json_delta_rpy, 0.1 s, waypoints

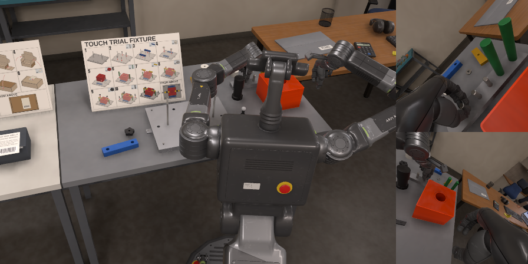R 456 -254 214, 0 0 -100, 100 0 0, 30, tips 15 25 124, 23 69 125, 6 69 125, -10 40 67, -21 39 59. L 719 -9 48, 0 0 -100, -100 -7 0, 4, tips 15 -37 124, 24 -55 125, 6 -56 126, -10 -40 61, -21 -39 55. Base. Camera -845 213 1084, 74 0 -67, 3 -100 4

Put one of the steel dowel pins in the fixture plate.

{"right": {"position": {"x": 0.3, "y": -0.6, "z": 0.4}, "rotation": {"roll": 0.0, "pitch": -0.1, "yaw": 0.2}, "thumb": {"thumb_x": 0.1, "thumb_y": -0.1, "thumb_z": 0.0}, "index": {"index_x": 0.0, "index_y": 0.1, "index_z": -0.4}, "middle": {"middle_x": 0.0, "middle_y": -0.2, "middle_z": 0.2}, "ring": {"ring_x": -0.2, "ring_y": 0.2, "ring_z": -0.4}, "little": {"little_x": -0.4, "little_y": 0.0, "little_z": 0.8}}, "left": {"position": {"x": -0.3, "y": 10.0, "z": 40.1}, "rotation": {"roll": -0.1, "pitch": 0.0, "yaw": -0.2}, "grip": 0.00, "thumb": {"thumb_x": 0.6, "thumb_y": -7.8, "thumb_z": -2.4}, "index": {"index_x": -0.7, "index_y": 3.2, "index_z": -0.8}, "middle": {"middle_x": -0.3, "middle_y": 4.9, "middle_z": -2.0}, "ring": {"ring_x": 0.0, "ring_y": -1.0, "ring_z": -3.0}, "little": {"little_x": -0.5, "little_y": -1.1, "little_z": -3.1}}}
